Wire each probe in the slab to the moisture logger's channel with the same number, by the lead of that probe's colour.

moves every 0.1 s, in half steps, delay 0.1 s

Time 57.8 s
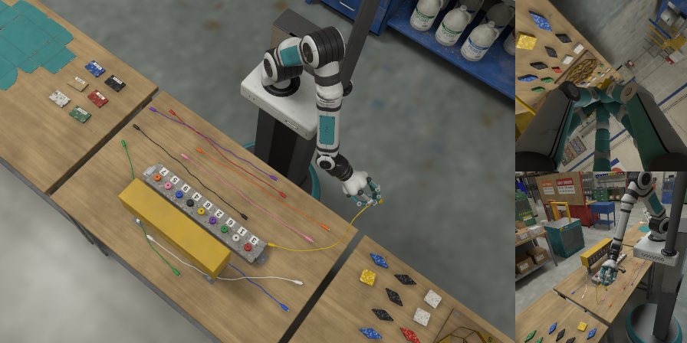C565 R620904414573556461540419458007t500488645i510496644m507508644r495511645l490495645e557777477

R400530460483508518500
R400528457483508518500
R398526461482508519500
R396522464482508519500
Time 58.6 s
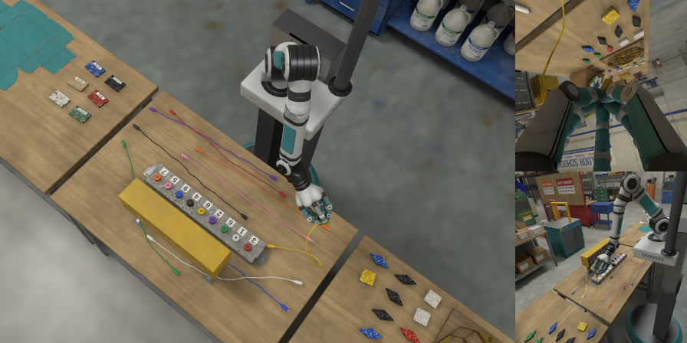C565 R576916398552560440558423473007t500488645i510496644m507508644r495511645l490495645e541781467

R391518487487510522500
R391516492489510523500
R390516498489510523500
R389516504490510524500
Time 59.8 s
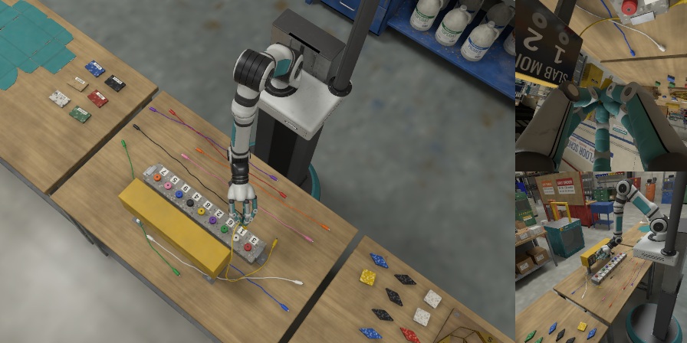C565 R505929401507564423584455470007t500488645i510496644m507508644r495511645l490495645e509789465

R410520566506514517500
R420518576507514516500
R426520582508514514500
R428526583509516512500
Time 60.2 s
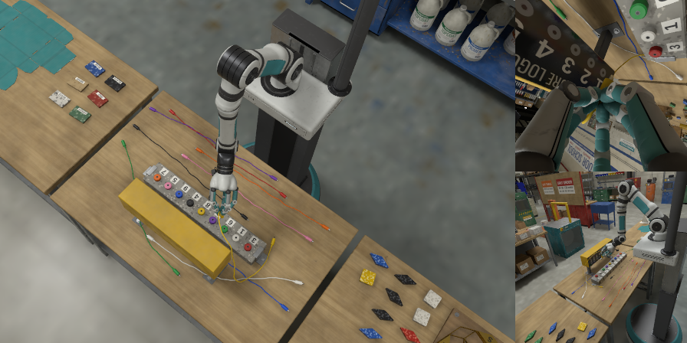C565 R486934414492567426586467461007t500488645i510496644m507508644r495511645l490495645e498791470

R433534579510514511500
R443554557511510509500
R457566533510506506500
R478548515
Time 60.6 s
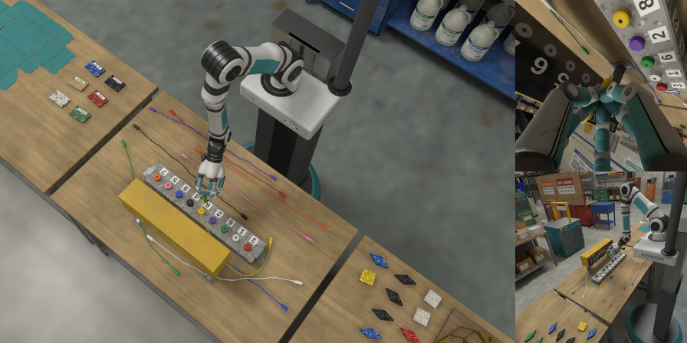C565 R471942430480570432584476451007t500488645i510496644m507508644r495511645l490495645e486797475

hold
hold
hold
R501498503
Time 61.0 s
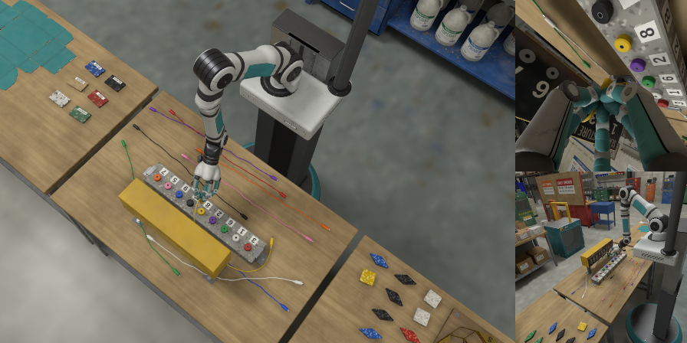C565 R468949431479572434584479450007t500488645i510496644m507508644r495511645l490495645e482802474

hold
R499504502
R497520498
R493534496503498499500
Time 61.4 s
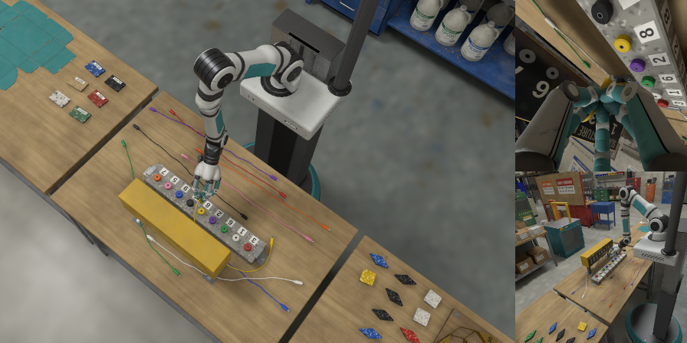C565 R468949431479572434584479450007t500488645i510496644m507508644r495511645l490495645e482802474

R494536494
R498528496
R498520499
R497514501
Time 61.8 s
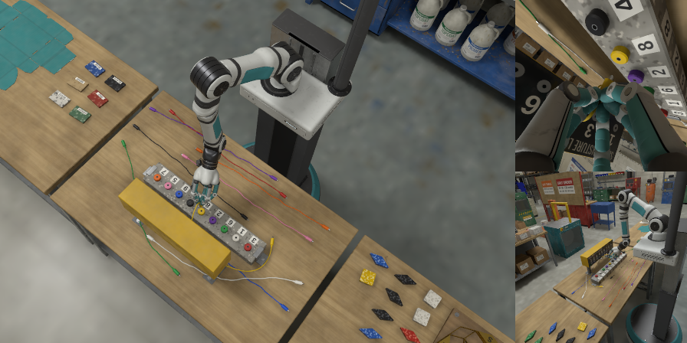C565 R467956430480573435584479450007t500488645i510496644m507508644r495511645l490495645e479809471

hold
hold
R502498501501500498500
hold
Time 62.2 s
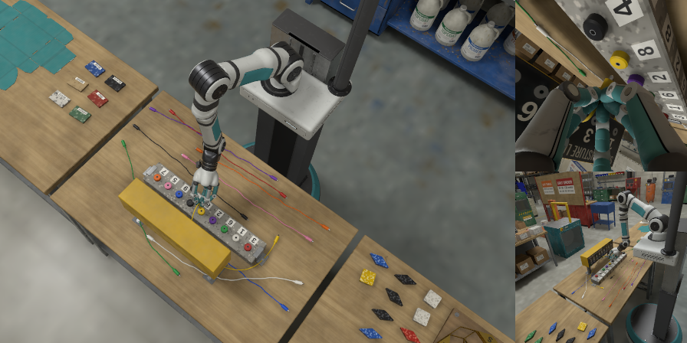C565 R467958430480573435584479450007t500488645i510496644m507508644r495511645l490495645e478811470

hold
hold
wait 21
R501468503498500503500
R504436500494498506500
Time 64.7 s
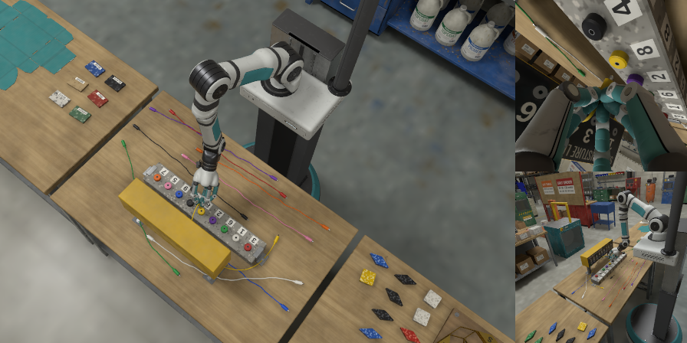C565 R467958430480573435584479450007t500488645i510496644m507508644r495511645l490495645e479811470

R524418486493492508500
R549422471494486506500
R572444452495478504500
R586468441495474504500
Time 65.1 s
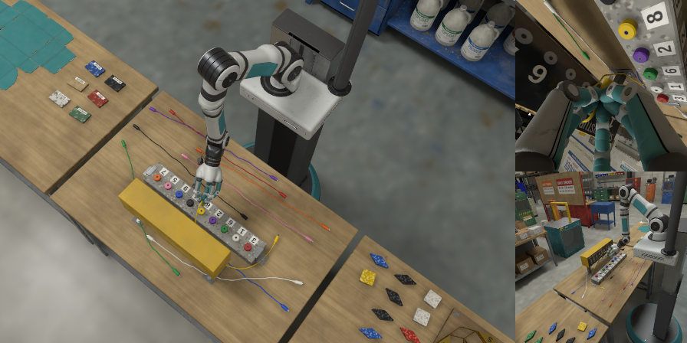C565 R472944427480570431587481455007t500488645i510496644m507508644r495511645l490495645e487798473

R593482436496472502500
R595486437495470501500
R595486440495470501500
R597486446494470503500
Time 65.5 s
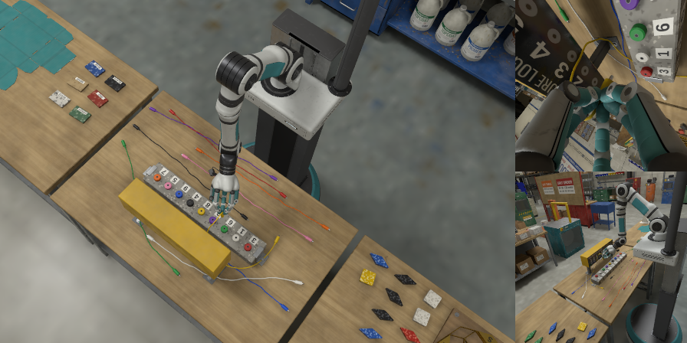C565 R491939413493568427595482474007t500488645i510496644m507508644r495511645l490495645e500795465

R601484455495470501500
R605486464495470501500
R608486473496472500500
R611488481497472501500
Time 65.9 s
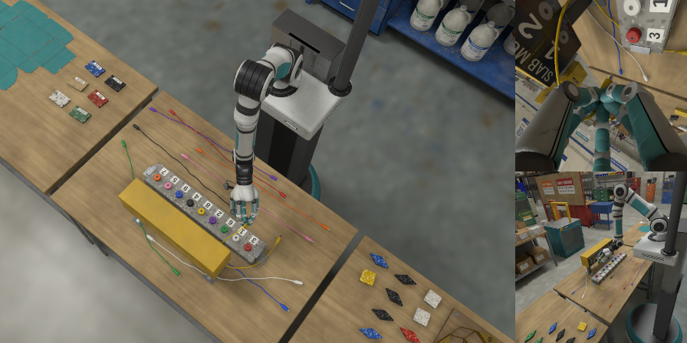C565 R513936402508565425598483496007t500488645i510496644m507508644r495511645l490495645e512794459

R613488490497472501500
R614488495496472500500
R613488501497472498500
R613488506498470499500
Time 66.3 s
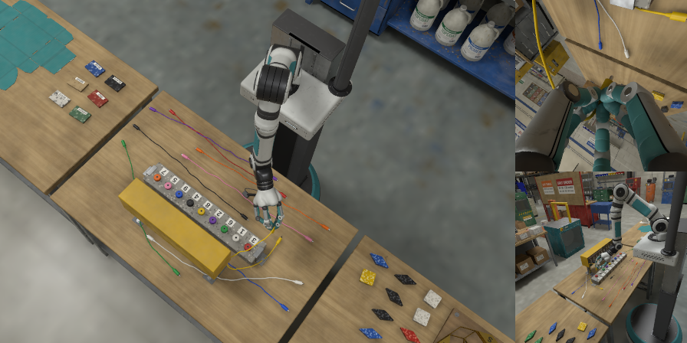C565 R538934398523564426597484516007t500488645i510496644m507508644r495511645l490495645e526792456

R611488512498470499500
R613490517497472498500
R611490524497472498500
R610490530498472499500
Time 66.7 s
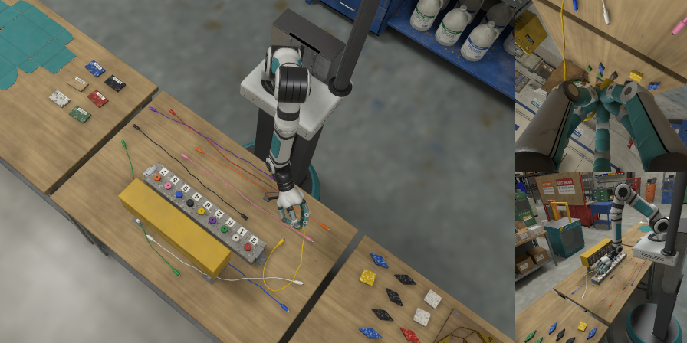C565 R563932400538563432592484536007t500488645i510496644m507508644r495511645l490495645e539791456

R609490536498472499500
R607490542497472498500
R604490545497472498500
R601490550498472499500
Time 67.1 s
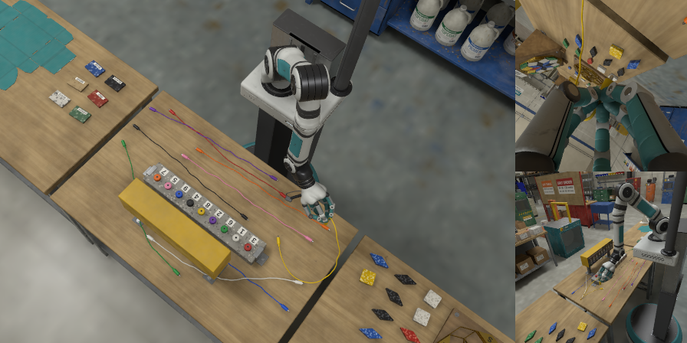C565 R587930407551561440583484554007t500488645i510496644m507508644r495511645l490495645e552791458

R599490556498470499500
R598490562497470498500
R594490565497472498500
R591488570499472497500
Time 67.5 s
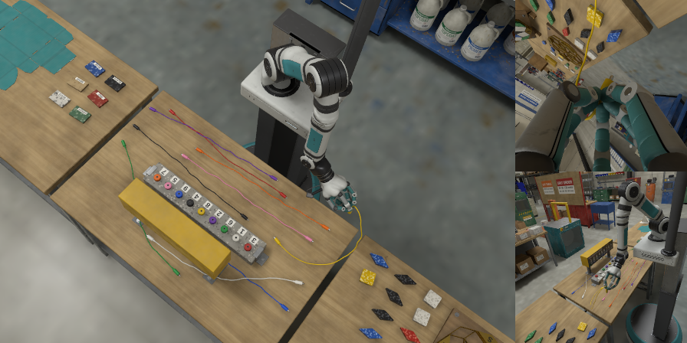C565 R609928419563560451570485570007t500488645i510496644m507508644r495511645l490495645e564790462

R586488574499472497500
R582488578498472496500
R580488582498472496500
R578486585498472496500
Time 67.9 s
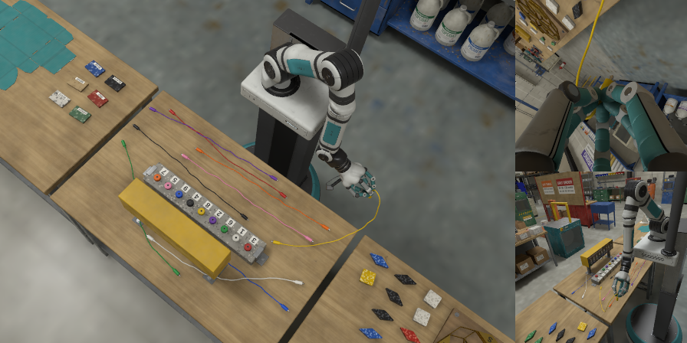C565 R628926434572559463554485583007t500488645i510496644m507508644r495511645l490495645e574789469

R575486586498472496500
R572484586498472496500
R576484580496472495500
R586484571493474491500
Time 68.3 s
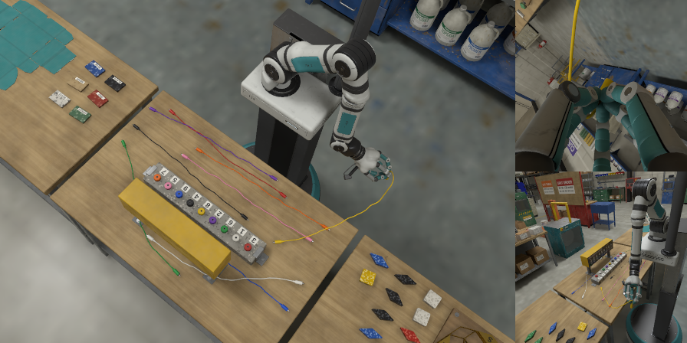C565 R645924452579556477536486592007t500488645i510496644m507508644r495511645l490495645e583788478

R596486558493476489500
R601486550493476489500
R599486549493478489500
R580486549494480490500
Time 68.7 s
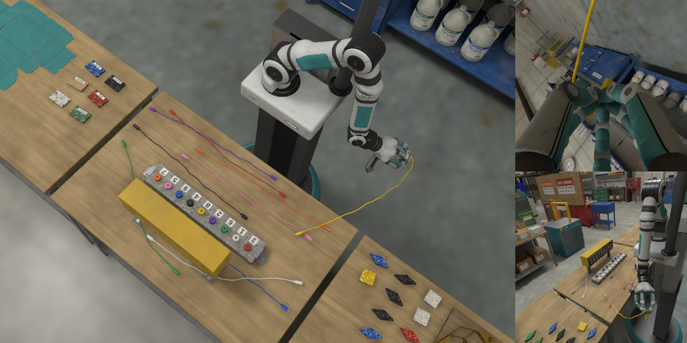C565 R666921466586550490518490598007t500488645i510496644m507508644r495511645l490495645e592790485

R507492536499492497500
R429500514506504506500
R393504481508514510500
R394508452507520509500
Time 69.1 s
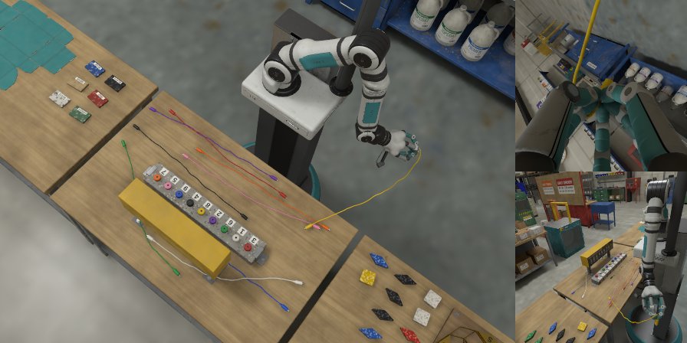C565 R669919473587549495512490599007t500488645i510496644m507508644r495511645l490495645e593790489

R409514430505524507500
R421514417504526505500
R428512409502526504500
R429510407502528501500
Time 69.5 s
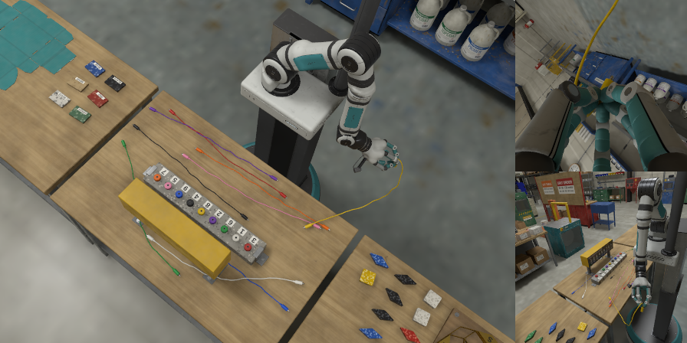C565 R650922460583554483528487595007t500488645i510496644m507508644r495511645l490495645e585788481

R427508411500528500500
R425508414500528500500
R420508418502528501500
R417508421502528501500
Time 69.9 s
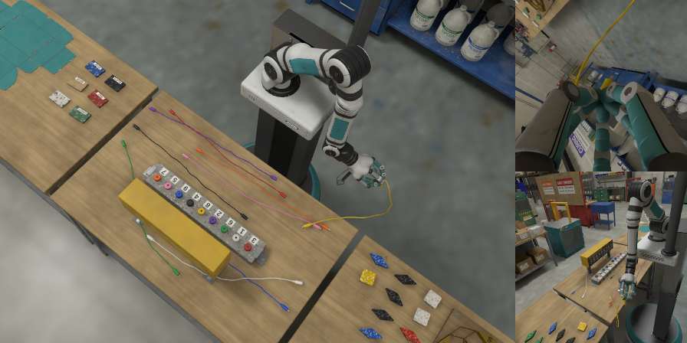C565 R634924440578554468546486588007t500488645i510496644m507508644r495511645l490495645e577789471

R413506423499528502500
R410506429499528502500
R408506435500528500500
R405506440500528500500
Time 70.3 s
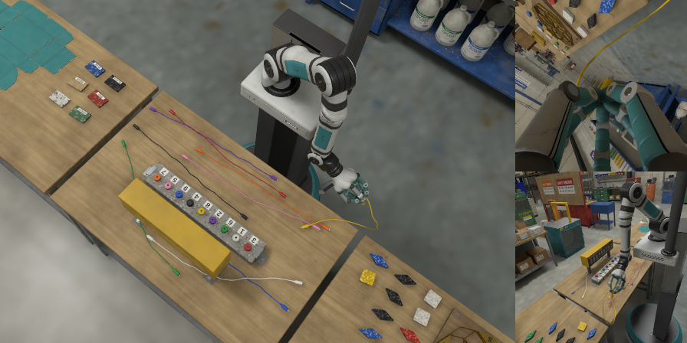C565 R616926423569555454563486577007t500488645i510496644m507508644r495511645l490495645e567790463

R401504444500528500500
R406504452500526500500
R439502473500516500500
R477500491
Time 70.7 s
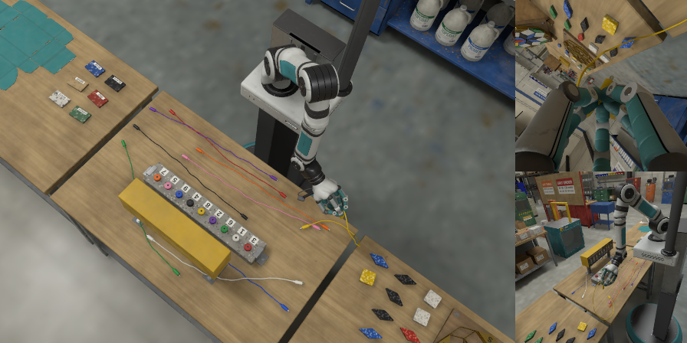C565 R595928410559555441576485563007t500488645i510496644m507508644r495511645l490495645e555792457

R499498502
hold
hold
hold
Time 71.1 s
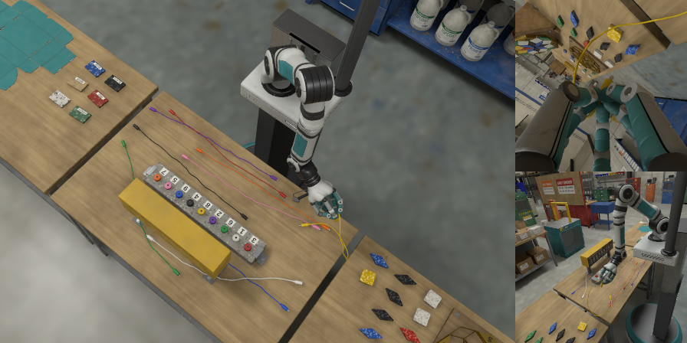C565 R592928409558555440578485561007t500488645i510496644m507508644r495511645l490495645e554792457

R455500485500512500500
R412502469500524500500
R389504465500528500500
R386506468500528500500
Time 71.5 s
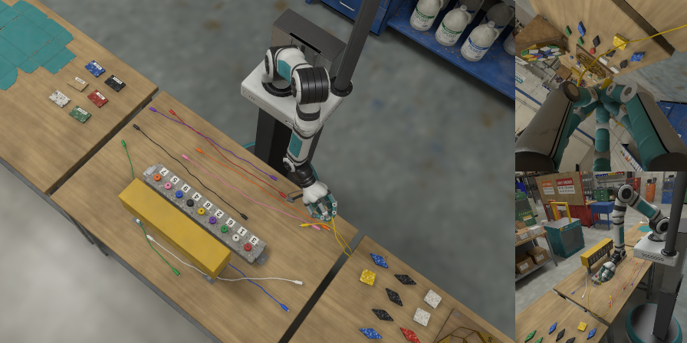C565 R584928405552555435583485554007t500488645i510496644m507508644r495511645l490495645e549792456

R388506474500528500500
R388506481500528500500
R387504487500528500500
R386504493500528500500
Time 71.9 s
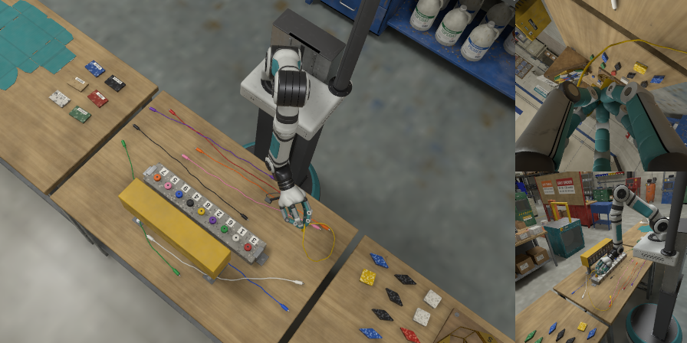C565 R559930399539555426592484537007t500488645i510496644m507508644r495511645l490495645e535794454

R386506500500528500500
R386506505500528500500
R386506512500528500500
R388508518502528501500
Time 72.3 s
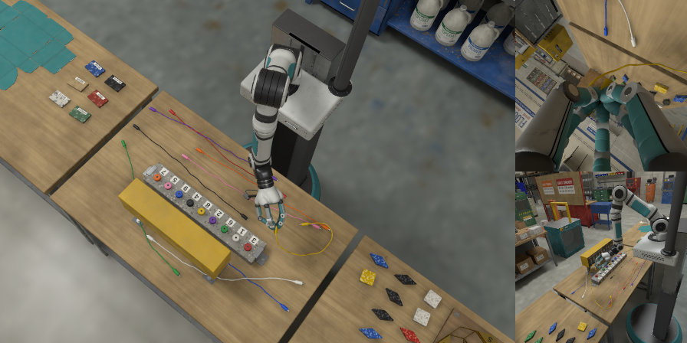C565 R534931398524555420597484518007t500488645i510496644m507508644r495511645l490495645e521795455

R389508523502528501500
R391508529500528500500
R392510538501530498500
R396510548503530499500
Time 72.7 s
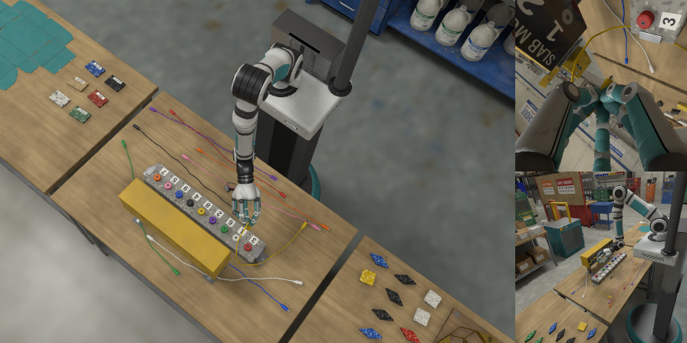C565 R510934402507556417599484498007t500488645i510496644m507508644r495511645l490495645e507797459

R403510559504528498500
R410510570504528498500
R417510581505530496500
R423514584505530496500
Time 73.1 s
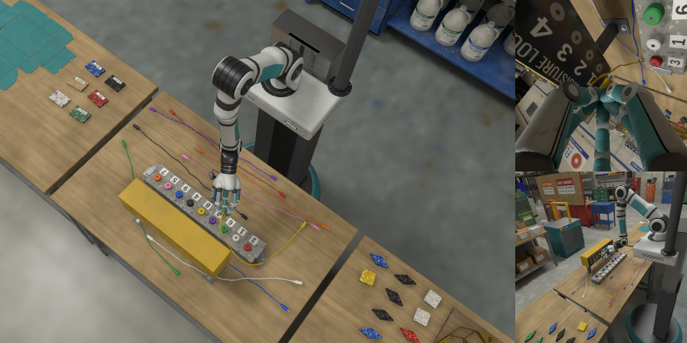C565 R488936414491558419596482477007t500488645i510496644m507508644r495511645l490495645e494798466

R428528579506528494500
R434544565506526494500
R452558539505518496500
R471562513504508498500
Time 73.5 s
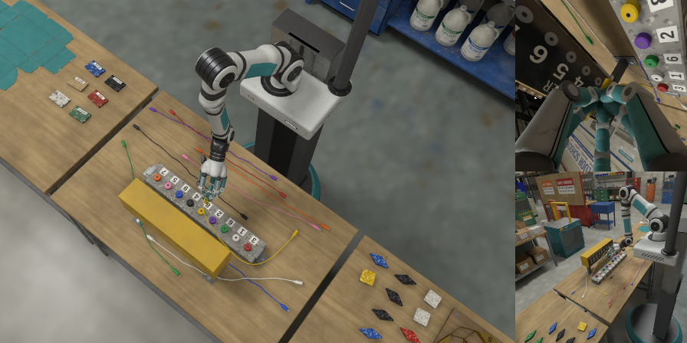C565 R473942430478562424588479457007t500488645i510496644m507508644r495511645l490495645e482802474

R487550499504502498500
R495534497
R497524498
R497524498
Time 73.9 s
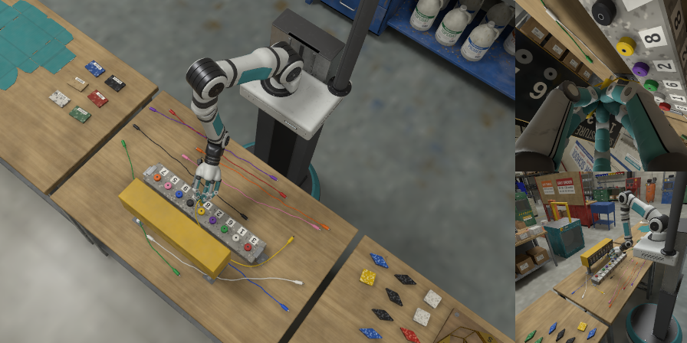C565 R468953431477564427586478454007t500488645i510496644m507508644r495511645l490495645e476812472

R495520497
R499516497501500498500
R500508500
hold
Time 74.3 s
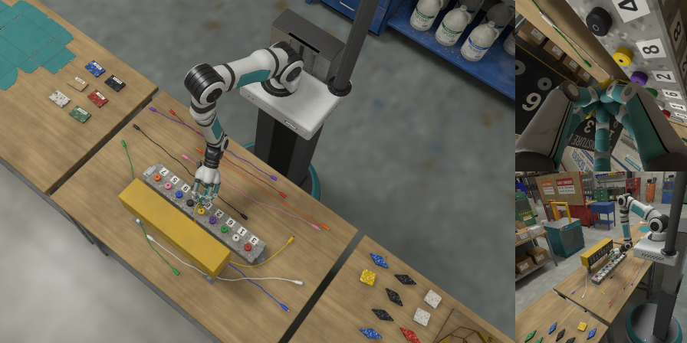C565 R467958430477564427586478454007t500488645i510496644m507508644r495511645l490495645e475817471

hold
hold
hold
R501506503
R501516503
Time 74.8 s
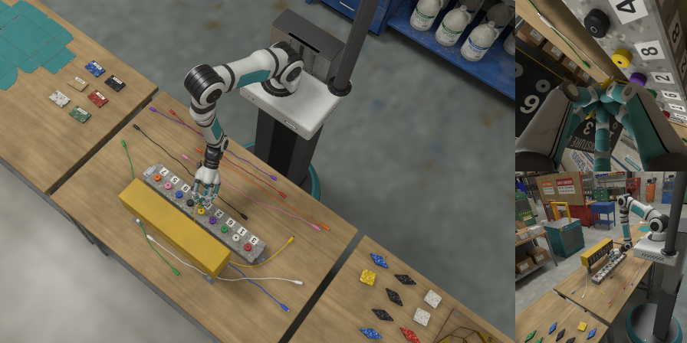C565 R467959430477564427586478454007t500488645i510496644m507508644r495511645l490495645e474817471

R501520503
R501518503
R499514502
R499510502
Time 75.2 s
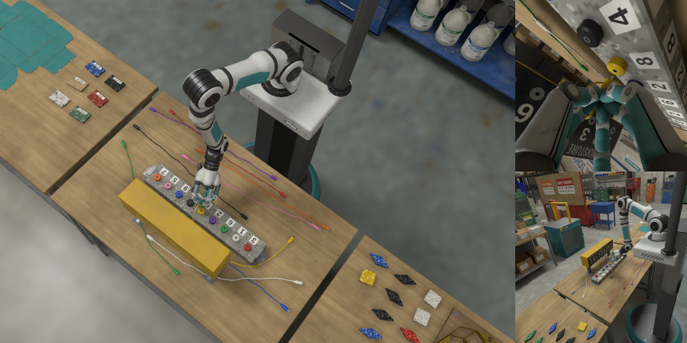C565 R467963430477564427586478454007t500488645i510496644m507508644r495511645l490495645e473821470

R501510503
R501508503
R501506503
R501506503
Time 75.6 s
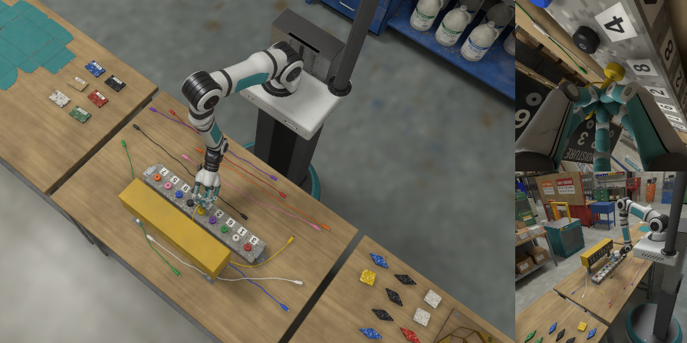C565 R467965430477564427586478454007t500488645i510496644m507508644r495511645l490495645e472824469

hold
hold
R502500504
hold
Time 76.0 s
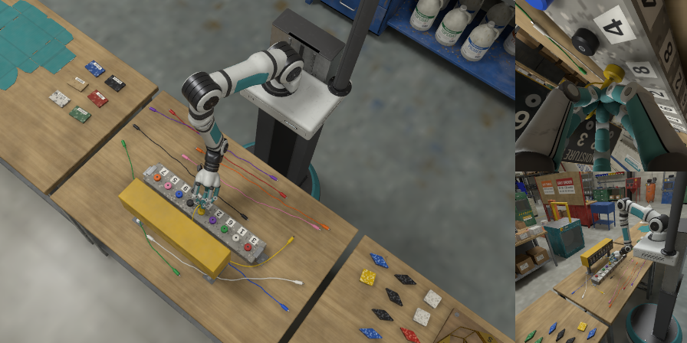C565 R467966430477564427586478454007t500488645i510496644m507508644r495511645l490495645e472825469

hold
hold
R500504500
R501508498
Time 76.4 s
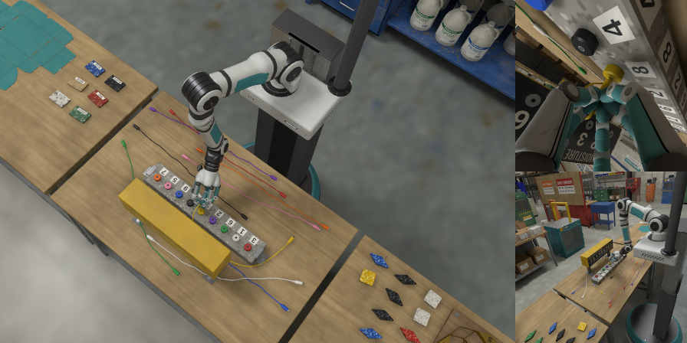C565 R467966431477564427586478454007t500488645i510496644m507508644r495511645l490495645e472825469

R502512501
R502514504
R502514504
R502514504
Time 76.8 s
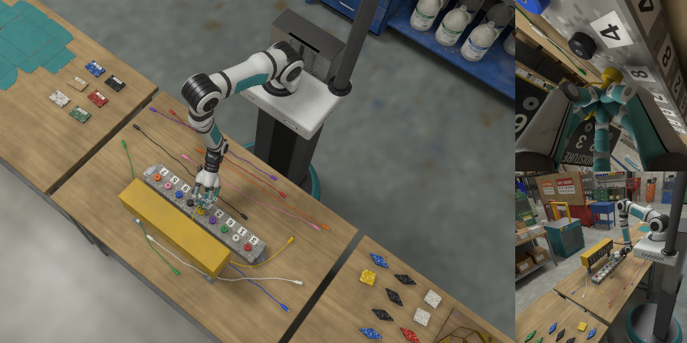C565 R467967430477564427586478454007t500489645i509496644m506509644r494511645l489495645e472826469

R502514504
R502514504r505491495
R502512504
R503512506
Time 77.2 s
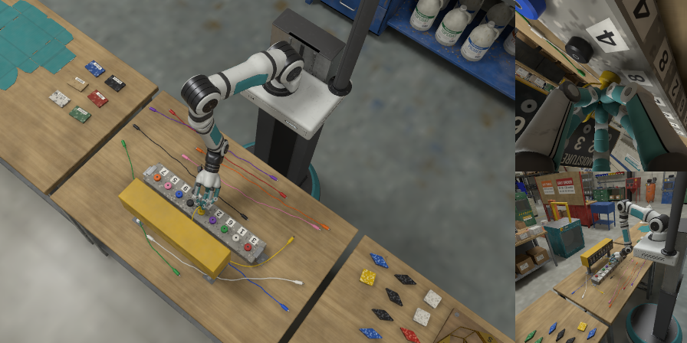C565 R468969431477563426586478454008t500489645i509497644m505509644r492512646l488496646e471828469

R503510506t500502499i498501499m499498498r504493496l508502496
R503510506l508502496
R502510508t500502499
R504508509m500497499
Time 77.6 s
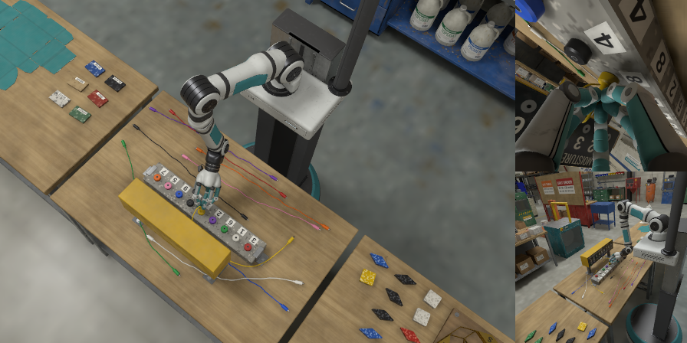C565 R468969431477563426586478454009t500489645i510497644m505509644r491513647l486496647e471829469

hold
hold
R503502506r507492495
R503498506t500500499i500500499m501499500r506494496l508501496
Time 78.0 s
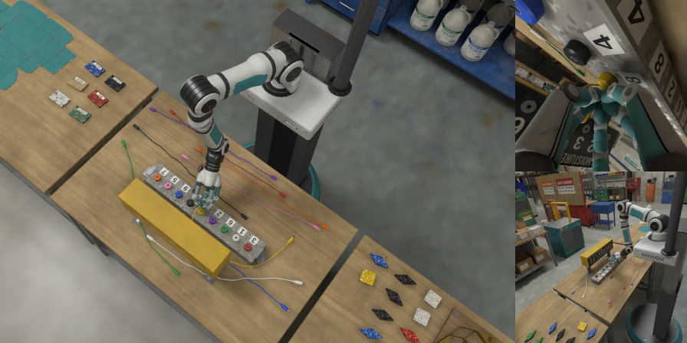C565 R468969432477563426586478454009t500489645i510497644m505509644r490513647l485496647e470829469

R503492506t500495501i505498501m504503501r501499498l501500498
R504486509t500490501i509497502m507508502r497504499l494498499
R506474517t500491502i509497503m507508502r495507501l491497501
R509464528t500494501
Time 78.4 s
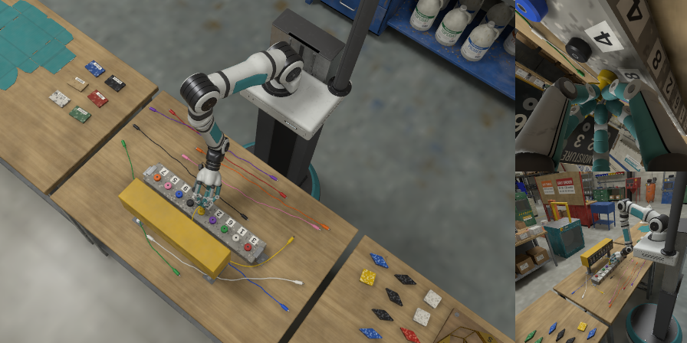C565 R469967433477564427586478454018t500482646i516495645m509513645r490513645l485495645e471827470

R511452541
R513448545
R510466531
R505488512
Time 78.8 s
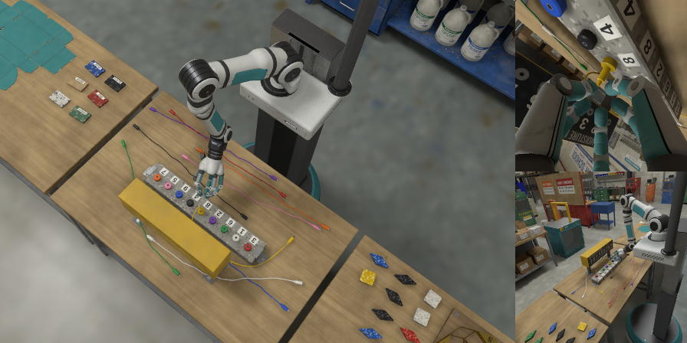C565 R471958441477564427586478454028t500478647i520494647m513518646r487518647l479493647e470818476

hold
hold
hold
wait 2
R502500504
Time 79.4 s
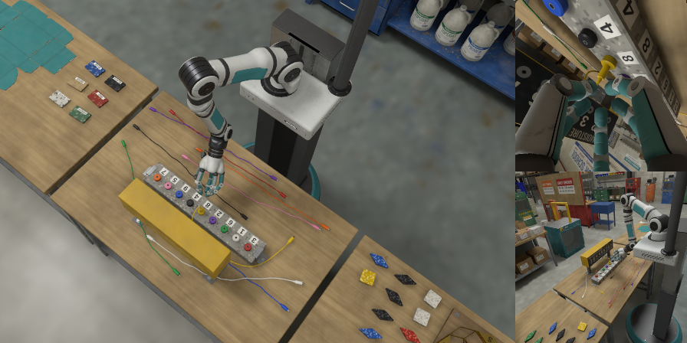C565 R471957441477564427586478454028t500478647i520494647m513518646r487518647l479493647e470817478

hold
hold
hold
R499462509498506499500
R491430516497514498500
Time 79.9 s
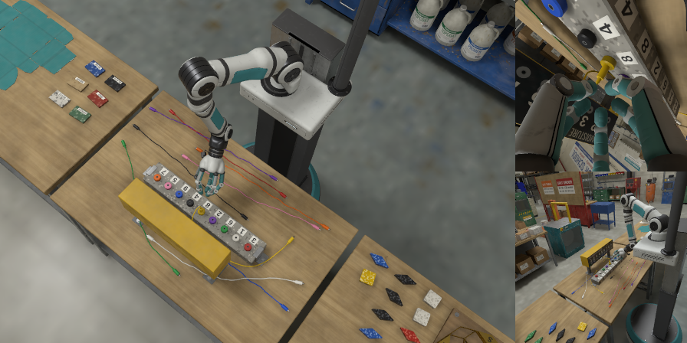C565 R471957442477564427586478454028t500478647i520494647m513518646r487518647l479493647e470817478

R459424506489532491500
R424442488484548484500
R407462476481556477500
R407478476477556475500
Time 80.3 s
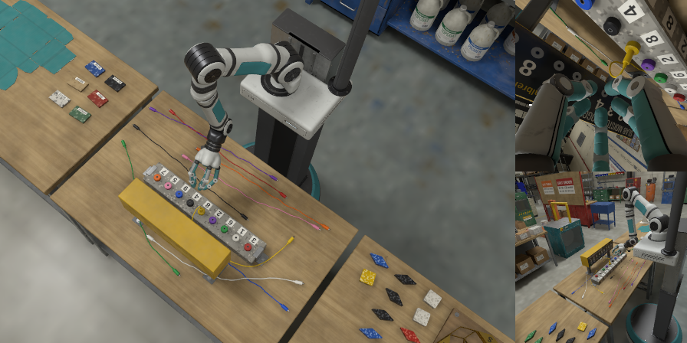C565 R462944442465561429572469438028t500478647i520494647m513518646r487518647l479493647e475804481

R416486490475556476500
R424488504475556476500
R430492517476556474500
R435494524475554476500
